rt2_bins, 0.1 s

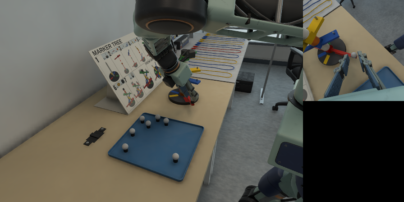R 423 -126 89, -12 -56 -82, -98 22 0, 31. Base. Camera 97 516 491, 54 -66 -51, -79 -61 -5

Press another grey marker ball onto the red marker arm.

0 127 139 135 133 128 126 197 128 128 128
